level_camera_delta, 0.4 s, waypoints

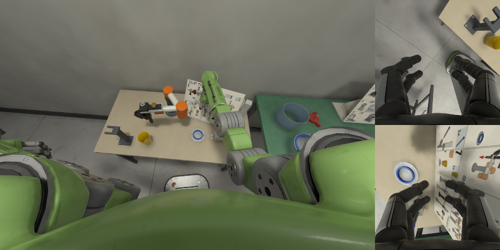R 120 741 527, -1 100 0, 28 1 96, 32, tips 19 -25 146, 18 24 146, -18 24 147, -18 -24 146. L -632 532 114, 0 100 0, 85 0 52, 65, tips 18 40 146, 18 -40 146, -18 -40 146, -18 40 146. Base. Camera 1651, 0 89 45, 100 0 0

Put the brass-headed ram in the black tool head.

R594527372501481500501t500500500i500501500m500500500r500500500 L500500499500500500501t500500500i500500500m500499500r500501500 B500500500
